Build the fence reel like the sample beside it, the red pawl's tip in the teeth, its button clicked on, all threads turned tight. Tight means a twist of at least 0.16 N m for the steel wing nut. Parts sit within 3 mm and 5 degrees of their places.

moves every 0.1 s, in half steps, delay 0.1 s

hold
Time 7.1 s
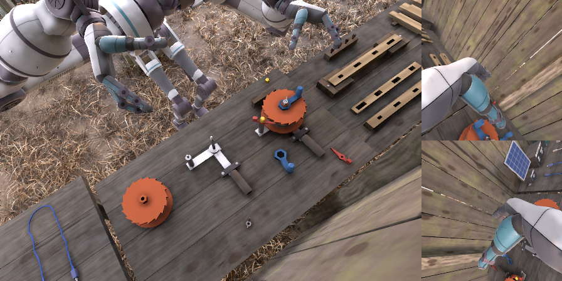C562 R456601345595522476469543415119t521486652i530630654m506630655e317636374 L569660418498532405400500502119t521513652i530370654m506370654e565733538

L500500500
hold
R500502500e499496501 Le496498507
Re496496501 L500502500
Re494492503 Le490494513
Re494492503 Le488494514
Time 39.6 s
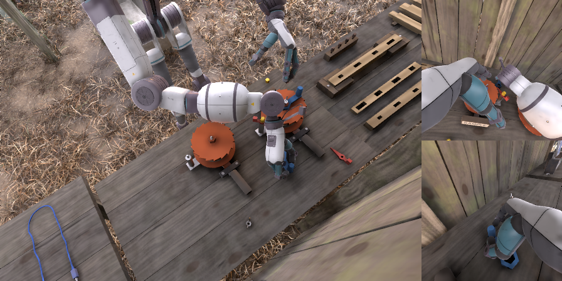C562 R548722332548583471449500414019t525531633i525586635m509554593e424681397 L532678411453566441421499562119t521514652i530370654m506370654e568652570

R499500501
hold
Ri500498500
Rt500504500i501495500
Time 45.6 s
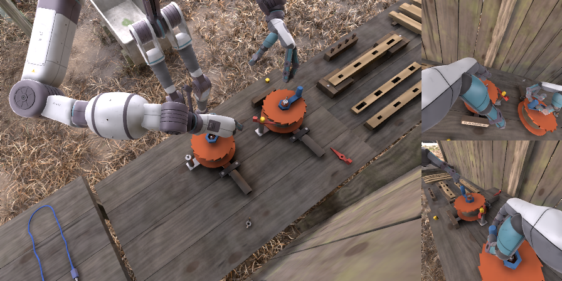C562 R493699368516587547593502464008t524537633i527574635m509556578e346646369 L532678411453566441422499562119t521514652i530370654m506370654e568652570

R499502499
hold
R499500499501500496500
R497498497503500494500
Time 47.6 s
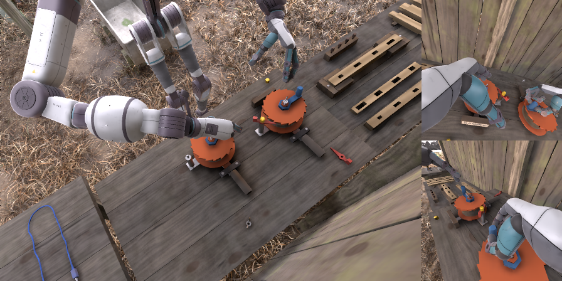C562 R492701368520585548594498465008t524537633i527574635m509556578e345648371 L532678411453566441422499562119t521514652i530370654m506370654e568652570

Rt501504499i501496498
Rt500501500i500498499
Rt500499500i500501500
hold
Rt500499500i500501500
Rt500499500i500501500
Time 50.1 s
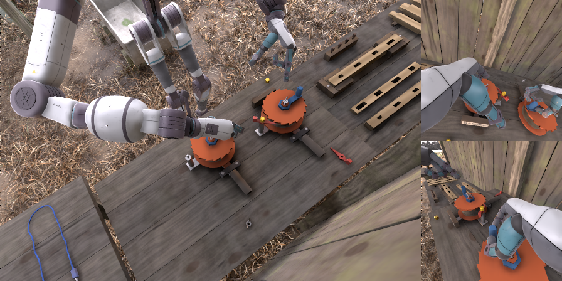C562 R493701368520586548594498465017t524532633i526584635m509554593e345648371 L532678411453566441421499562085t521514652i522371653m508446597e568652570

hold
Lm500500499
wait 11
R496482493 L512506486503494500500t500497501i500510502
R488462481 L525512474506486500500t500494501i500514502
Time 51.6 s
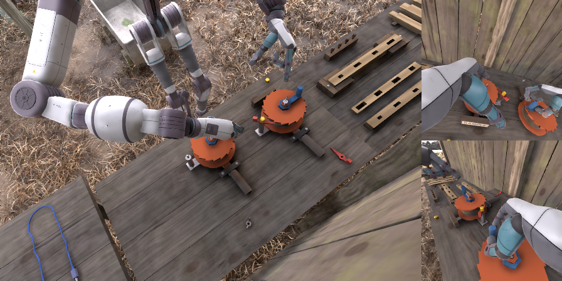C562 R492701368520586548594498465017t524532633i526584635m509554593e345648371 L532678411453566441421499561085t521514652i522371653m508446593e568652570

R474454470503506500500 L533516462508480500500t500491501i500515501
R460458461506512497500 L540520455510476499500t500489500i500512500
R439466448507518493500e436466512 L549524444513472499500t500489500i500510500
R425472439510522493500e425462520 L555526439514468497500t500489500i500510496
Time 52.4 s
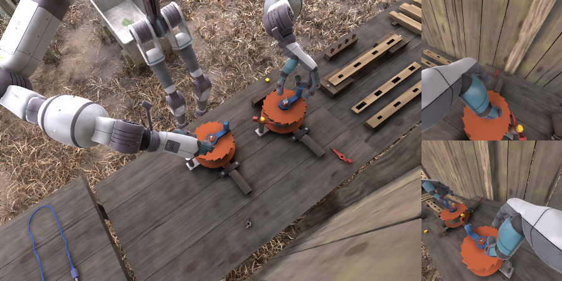C562 R468686346537578550582497443017t524532633i526584635m509554593e323635376 L555689387478577440404492525045t522490653i523404643m508446593e562671540

R415478435511526492500 L563530430517464497500t502490483i502510495e478518385
R415476435510524493500 L562528429516464496500t502492485i502510499e478508385
R418478438510524493500 L562528429516464496500t501492492i501505500e475502385
R423482441510522493500 L563530430516466496500t500490497i500505500e472496385
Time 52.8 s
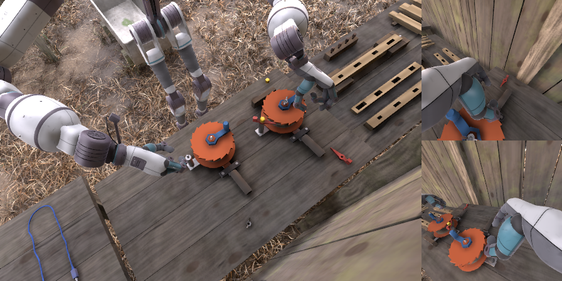C562 R450681331551572547570498428017t524532633i526584635m509554593e309626382 L569696373493584446400490498026t524477635i526416635m508446593e558676516

R434482449509520494500 L563532430516466496500t500491499e471488386
R446486458506516494500 L562536432514466497500t500493500e470482385
R461490471504512496500 L558540433514466497500t500498500e464476385
R472494480503508497500 L555548436516464496500t500499500e458470382
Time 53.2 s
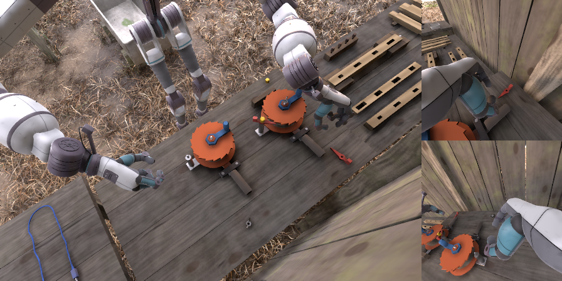C562 R437677321561567544559499419017t524532633i526584635m509554593e301620387 L584703358506589455404493473014t524467633i526419635m508446593e552673492

R485496487501504499500 L548556446516466496500t500498500e451466386
L538560455513468496500t501497499i501504499m500500498e450464396
L529556464509476497500t500499500i500500501m500500499
L522552474506484497500t500499500i500499500
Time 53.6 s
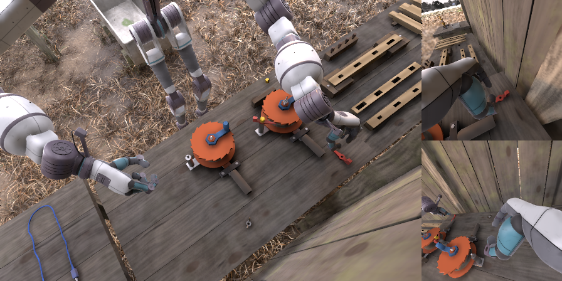C562 R435677318562565543557500418017t524532633i526584635m509554593e300618388 L594716347516593468413498450011t524464633i526421635m508446592e543666467

L516542482503492497500m500500501
L510530487
L506516494
hold
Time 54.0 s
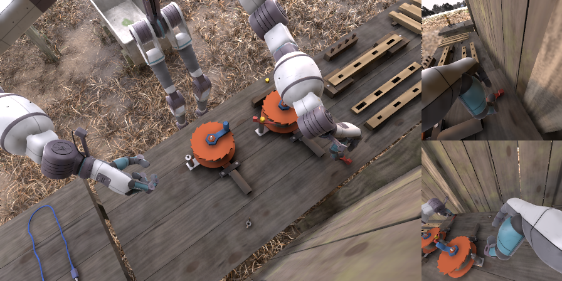C562 R435677318562566543557500418017t524532633i526584635m509554593e300618388 L597724344518594471416500446011t524464633i526419635m508446593e536662456

hold
hold
L507514490
L515524478
L515524475503500500500
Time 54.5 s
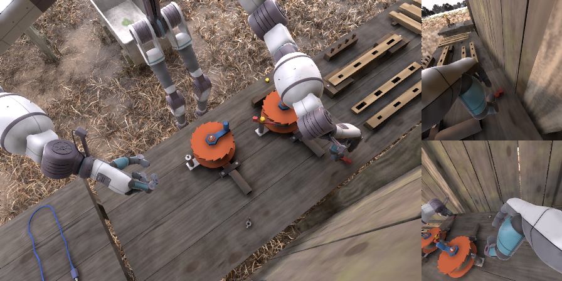C562 R435676319562566543557500418017t524532633i526584635m509554593e300618388 L597725343518594470416500446011t524464633i526419635m508446593e535661455

L512520478
L507512487
hold
hold
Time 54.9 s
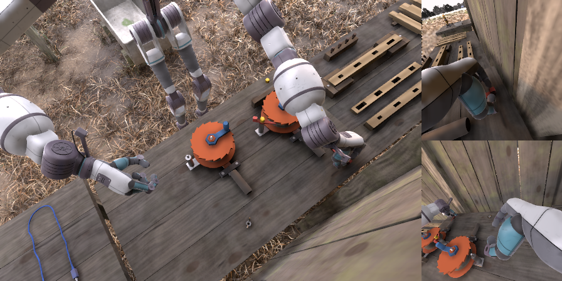C562 R435677318562566543557500418017t524532633i526584635m509554593e300618388 L600730338518594472416500446011t524464633i526419635m508446593e530654445

hold
Lt500498500i500501500
Lt500495500i500505500
hold
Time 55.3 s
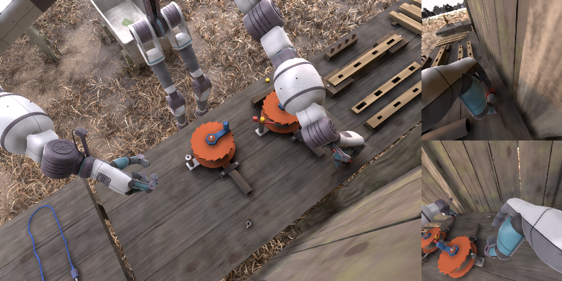C562 R435676319562566543557500418017t524532633i526584635m509554593e300618388 L600730339518594472416500446011t524464633i526419635m508446593e530654446

Li501505500
L500500500t500498500i501505500
Li501505500
Lt500498500i500505500
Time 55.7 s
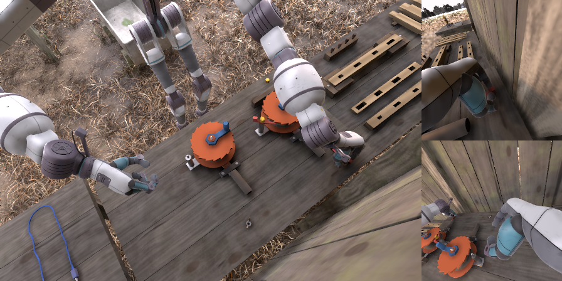C562 R435676319562566543557500418017t524532633i526584635m509554593e300618388 L600730339518594472416500446003t524459633i527425635m508446593e530654446

Lt500501500i499500500
Lt500499499i500501499m500500498
Lt501496498i501503498m500501496
Lt501495498i501504498
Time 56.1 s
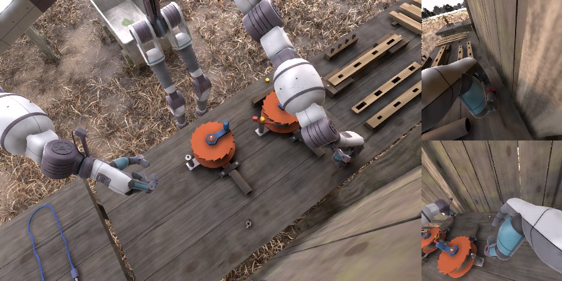C562 R435677319562566543557500418017t524532633i526584635m509554593e300618388 L600730339518594472416500446002t524459633i527427635m508446593e530654446

Lt501494498i501505498m500500496
Lm500500496
Lm500500496
Li501505498m500500496
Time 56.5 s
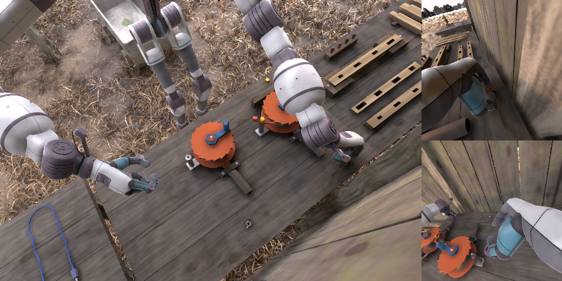C562 R435677319562566543557500418017t524532633i526584635m509554593e300618388 L600730339518594472416500446000t524457633i527428635m508446587e530654446

L500498500m501500496
L497488500m501500496
L496476501
L490470501500506500500m500499497
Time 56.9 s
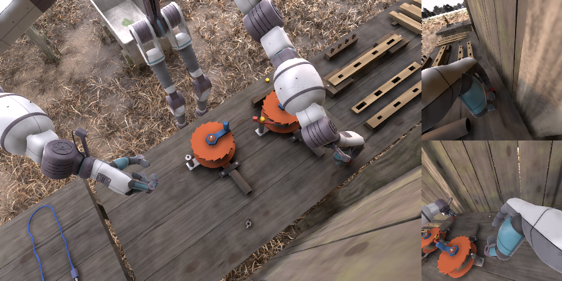C562 R435677318562566543557500418017t524532633i526584635m509554593e300618388 L600729339518594472416500446000t524457633i528428635m509446582e530655446

L482470501500512500500
L467466504500520500500
L452458502500526500500m500499499e536534557
L438458505500536500500
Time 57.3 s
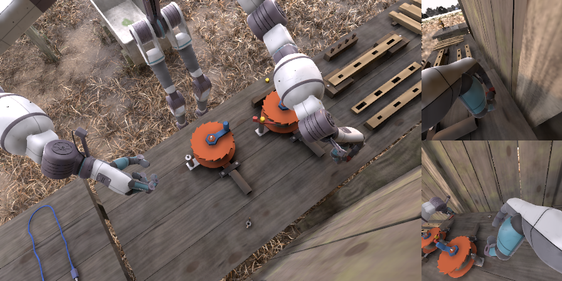C562 R435677319562565543557500418017t524532633i526584635m509554593e300618388 L595721339516594470411501454000t524457633i528428635m509445579e535660454

L424460504500544500500
L411466505500548500500
L401470504500548500500e526524558
L395476504500546500500e522518548
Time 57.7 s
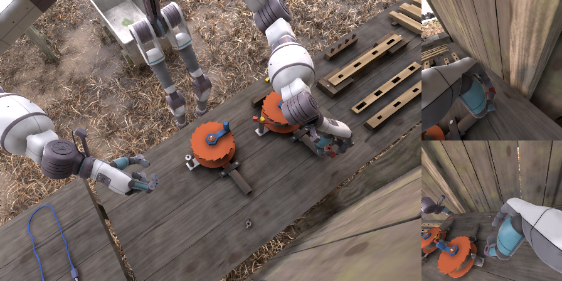C562 R435676319562565543557500418017t524532633i526584635m509554593e300618388 L579712340508594466402502483000t524457633i528428635m509444579e542668468

L395480504500546500500e516516543
L394486505501548501500e513516537
L395482504501550501500e515510533
L392484504501550501500e514504526
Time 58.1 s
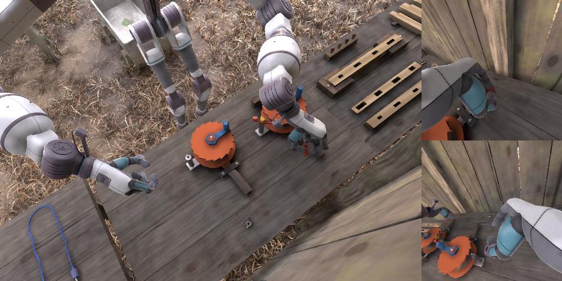C562 R435677319562565543557500418017t524532633i526584635m509554593e300618388 L556708341497594466402503517000t524457633i528428635m509444579e546671478

L392482504499550501500e512500521
L392482501499550501500e511498514
L394484502501550501500e510496507
L394484502501550501500e508494503
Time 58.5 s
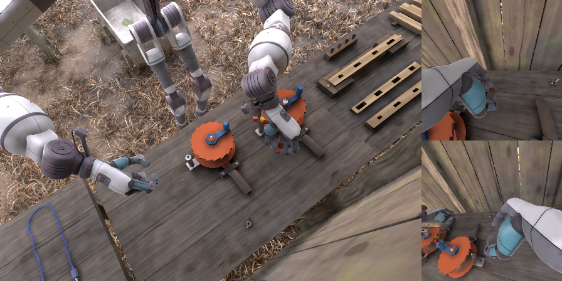C562 R435676319562566543557500418017t524532633i526584635m509554593e300618388 L532704342486594469414504552000t524457633i528428635m509444579e548672482

R500498500 L394480502499550501500e507490499
L392482501499552501500e507488493
L392482501499552501500e504486487
L392482501500552503500e500484480
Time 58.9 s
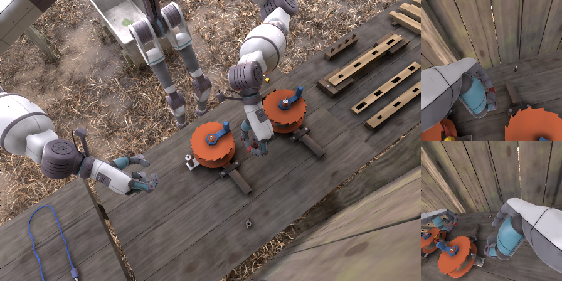C562 R435676319562566543557500418017t524532633i526584635m509554593e300618388 L508700343476594477440504580000t524457633i528428635m509444579e550670482

L394480499500550503500e499482473
L391484499500548503500e494484467
L391486499499548501500e489484463
L391486499499548501500e485482459
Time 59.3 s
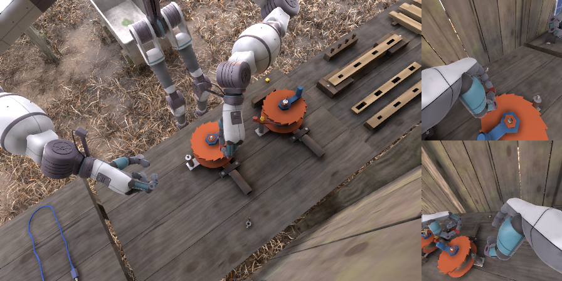C562 R435677319562566543557500418017t524532633i526584635m509554593e300618388 L484696344469594487473504596000t524457633i528428635m509444579e549667476

L394494499500548503500e480482456
L402506500500548503500e477484456
L412514498499546501500e474486459
L426524499499540501500e474494464
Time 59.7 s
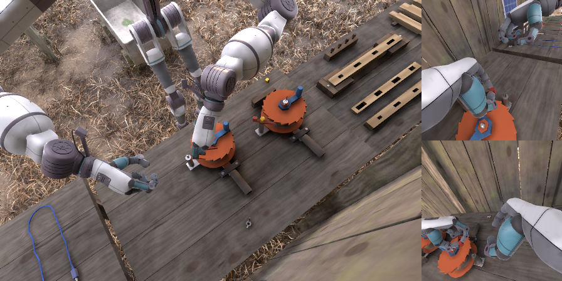C562 R435676319562566543557500418017t524532633i526584635m509554593e300618388 L461695344467594498509505599000t524457633i528428635m509444579e545663467

L442528498499532501500
L463534499500520503500
L482528498
L494520500500502500500
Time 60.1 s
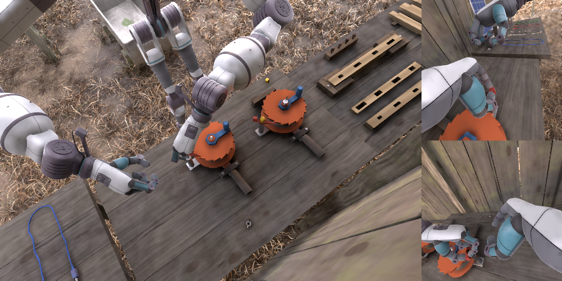C562 R435677319562566543557500418017t524532633i526584635m509554593e300618388 L448701345467594505532506595000t524457633i528428635m509444579e540663460

L500506500500500500500
hold
hold
L500504500501498499500
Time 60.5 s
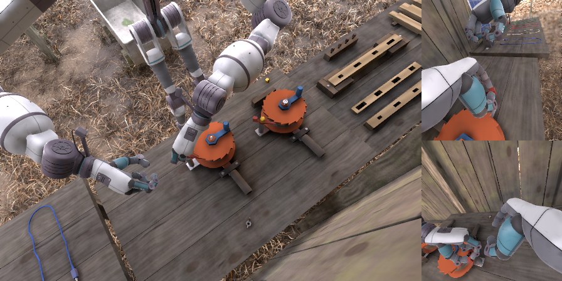C562 R435676319562566543557500418017t524532633i526584635m509554593e300618388 L448703345466594506533506594000t524457633i528428635m509444579e539664460

L500506500503496497500
hold
L500504500
L500506500
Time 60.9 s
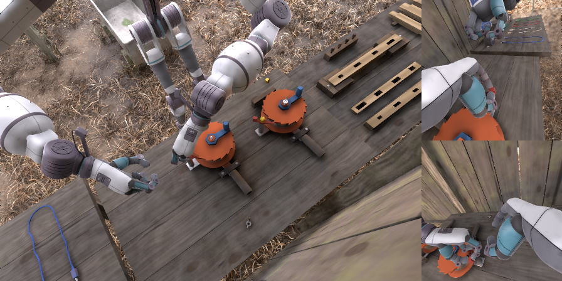C562 R435676319562566543557500418017t524532633i526584635m509554593e300618388 L448704345467594506531504595000t524457633i528428635m509444579e539664460

L500506500
L500506500
L500508500
L500508500
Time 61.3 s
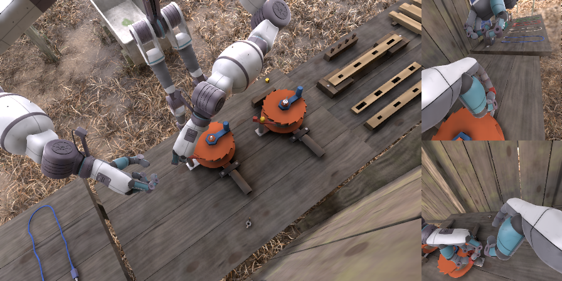C562 R435676319562566543557500418017t524532633i526584635m509554593e300618388 L448706345467594506531504595000t524457633i528428635m509444579e538664460

L500506500
L500504500
hold
hold
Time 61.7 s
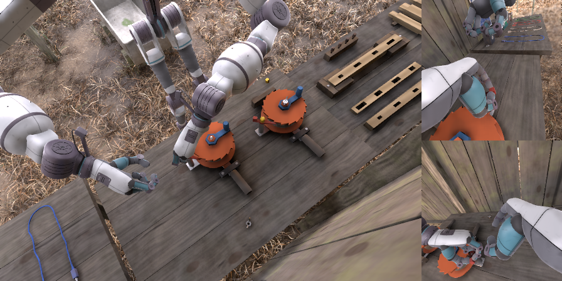C562 R435676319562566543557500418017t524532633i526584635m509554593e300618388 L448707345467594506531504595000t524457633i528428635m509444579e538665461

L500504500501500501500
L500510500
L500514500
L500512500
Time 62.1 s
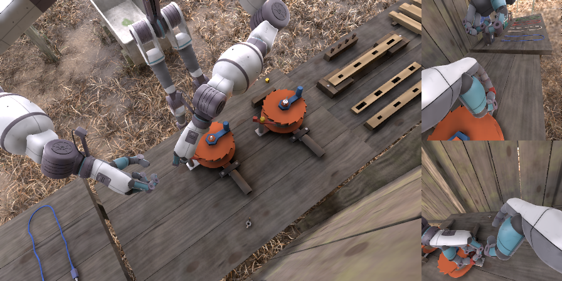C562 R435676319562566543557500418017t524532633i526584635m509554593e300618388 L448709345467594507531504595000t524457633i528428635m509444579e538665461

L501506499500492500500
L500502497500482500500
hold
L500502500500496500500
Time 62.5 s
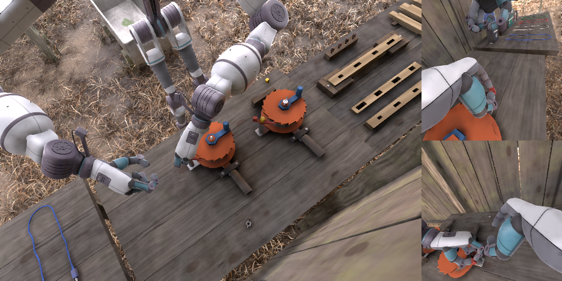C562 R435676319562566543557500418017t524532633i526584635m509554593e300618388 L448710344466594505524504597000t524457633i528428635m509444579e537667462

hold
L500502500
Lt501497499i500504498
Lt500499500i500501500
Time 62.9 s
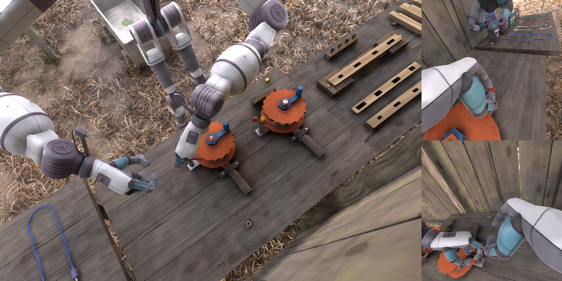C562 R435676319562566543557500418017t524532633i526584635m509554593e300618388 L448710344466594504523504597000t524457633i528428635m509444579e537668462

Lt500501500i500499500
hold
Lt500501500i500499500
Lt500501500i500499500
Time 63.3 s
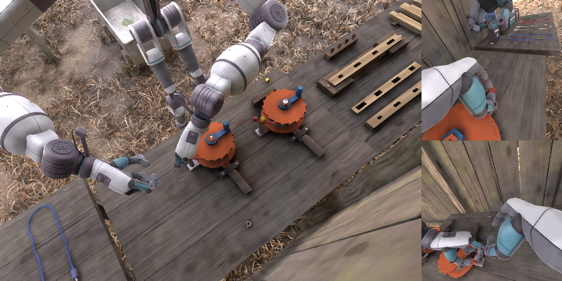C562 R435676319562566543557500418017t524532633i526584635m509554593e300618388 L448710344466594504523504597002t524458633i527427635m509444579e537668462

Lt500503500i500497500
Lt500506500i499494500m500501504
Lt500505500m500502508
Lt500502500m500502509
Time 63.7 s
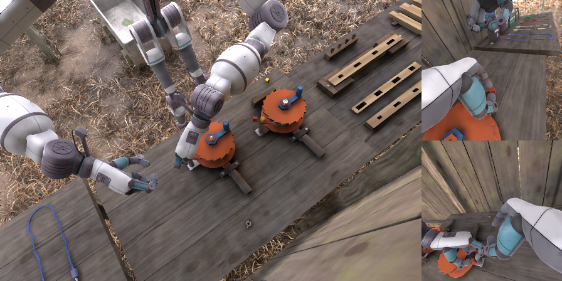C562 R435676319562566543557500418017t524532633i526584635m509554593e300618388 L448710344466594504523504597008t524462633i527423635m509445581e537668462

Lm499500508
Lm499499506
hold
Lm500500503
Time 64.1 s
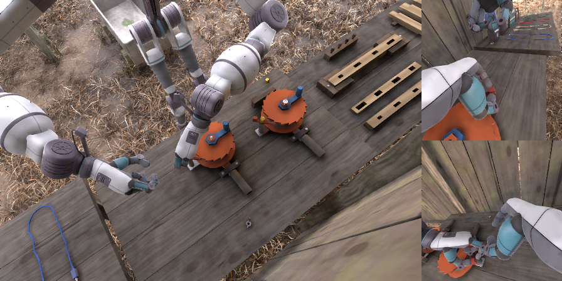C562 R435676319562566543557500418017t524532633i526584635m509554593e300618388 L448710344466594504523504597010t524463633i526421635m508446591e537668462

hold
L500496500t500502501i499498500
L508480500t500503501i499497500
L516462502t500503500e520480498
L525448509499496501500e530478508
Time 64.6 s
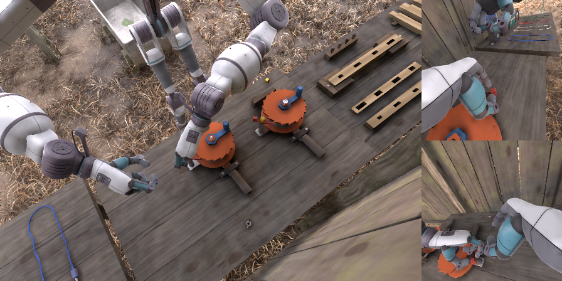C562 R435676319562566543557500418017t524532633i526584635m509554593e300618388 L449707344466594504523504597013t524465634i526418636m508446593e537667462

L532440519499490504500
L540436536498486507500
L550440552500482508500
L561452566498478510500
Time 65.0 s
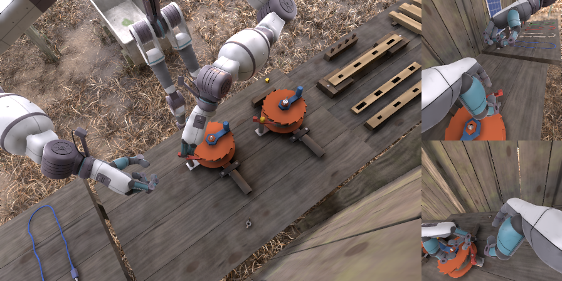C562 R435677319562565543557500418017t524532633i526584635m509554593e300618388 L456694350463593500515506599014t524466633i526418636m508446593e545664467

L569468575498476510500
L572488581498478510500e553512604
L573500582498480510500e550508610
L573510582500480508500e542508618
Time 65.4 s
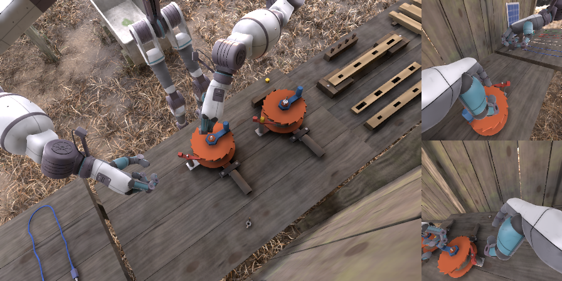C562 R435676319562565543557500418017t524532633i526584635m509554593e300618388 L471688366457590491497508600014t524466633i526418636m508446593e556667487

L573514582500480508500e535508619
L573514582498480510500e530502624
L573518582500480511500e527498626
L574514579498478510500e523488625
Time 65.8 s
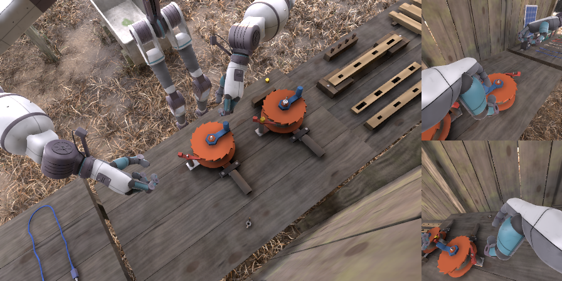C562 R435677319562565543557500418017t524532633i526584635m509554593e300618388 L487690384453586483480509598014t524466633i526418636m508446593e564668514

L572516581498478510500
L573516582498480510500
L573516582500480508500
L572516581500478508500
